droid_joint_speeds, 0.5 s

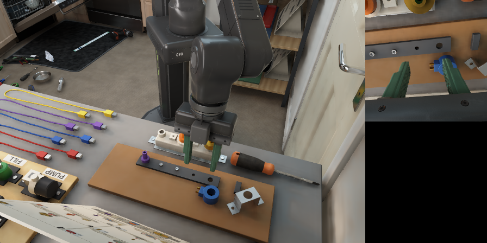R joints 11 61 57 -7 53 33, 717 -210 77, 14 -12 -98, 65 76 0, 46. Torso joints 470. Camera 1055 -367 527, -70 24 -67, 33 94 0

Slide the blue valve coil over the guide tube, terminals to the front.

[0.02, -0.01, 0.04, 0.11, -0.25, -0.75, 0.58, 0.000]
